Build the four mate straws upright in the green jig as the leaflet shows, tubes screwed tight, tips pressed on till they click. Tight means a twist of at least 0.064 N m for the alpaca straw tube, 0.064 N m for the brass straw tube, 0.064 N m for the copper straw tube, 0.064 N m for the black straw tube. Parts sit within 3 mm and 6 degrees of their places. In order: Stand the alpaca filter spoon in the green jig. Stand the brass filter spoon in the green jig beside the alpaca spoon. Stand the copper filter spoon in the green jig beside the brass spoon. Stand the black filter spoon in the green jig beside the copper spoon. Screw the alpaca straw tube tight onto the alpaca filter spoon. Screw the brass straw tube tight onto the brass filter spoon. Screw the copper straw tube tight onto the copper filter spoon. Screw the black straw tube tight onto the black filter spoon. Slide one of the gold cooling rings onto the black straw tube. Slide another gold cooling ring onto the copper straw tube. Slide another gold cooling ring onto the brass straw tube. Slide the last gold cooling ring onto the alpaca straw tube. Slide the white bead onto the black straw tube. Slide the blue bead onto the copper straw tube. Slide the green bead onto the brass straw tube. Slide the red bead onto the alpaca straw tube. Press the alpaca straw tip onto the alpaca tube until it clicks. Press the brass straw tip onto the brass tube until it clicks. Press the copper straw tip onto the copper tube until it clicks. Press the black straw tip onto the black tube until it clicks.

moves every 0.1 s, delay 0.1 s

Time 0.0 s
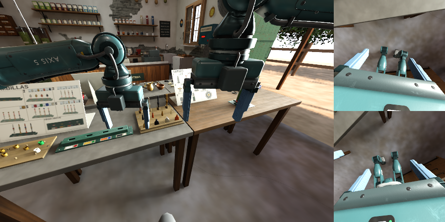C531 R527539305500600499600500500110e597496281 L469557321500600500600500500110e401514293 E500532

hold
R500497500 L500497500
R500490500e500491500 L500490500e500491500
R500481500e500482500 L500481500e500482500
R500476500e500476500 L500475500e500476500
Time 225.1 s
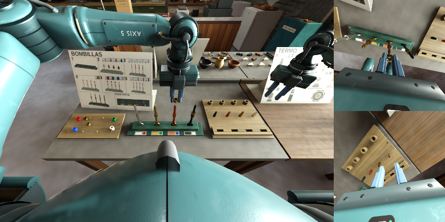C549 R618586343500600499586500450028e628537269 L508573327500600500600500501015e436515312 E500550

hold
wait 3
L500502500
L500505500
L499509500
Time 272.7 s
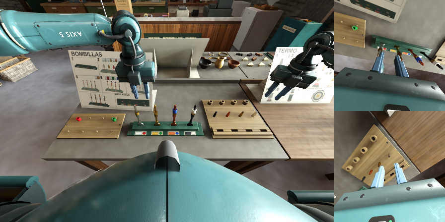C549 R618586343500600499586500450028e628537269 L474574332500600500600500501030e407516303 E500550

L454531507
L455533507
L455534506
L456535506
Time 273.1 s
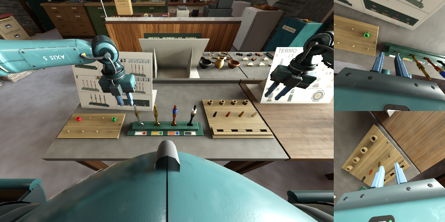C549 R618586343500600499586500450028e628537269 L455588334500600500600500501030e394524296 E500550

L458535506
L460536506e483513483
L463535505
L471530503
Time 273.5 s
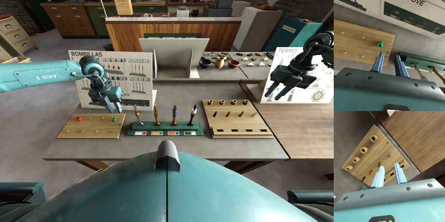C549 R618586343500600499586500450028e628537269 L439601337500600500600500501030e385531288 E500550

L481523502
L491512501
L497504501
hold
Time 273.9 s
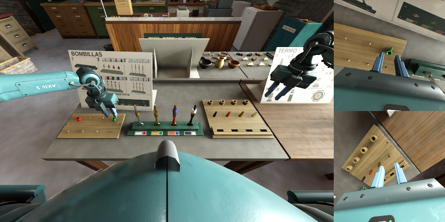C549 R618586343500600499586500450028e628537269 L431610337500600500600500501030e382535285 E500550

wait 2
L500504500500505500500
L500508500500510500500
L499511500500512500500
L500511500500512500500
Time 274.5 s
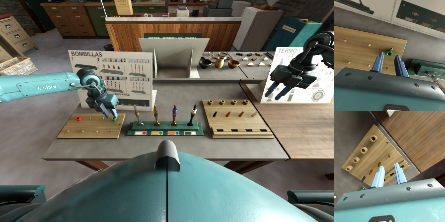C549 R618586343500600499586500450028e628537269 L430612337500600500600500494030e382535285 E500550

L500515500
L500518500500503500500
L499513500
hold
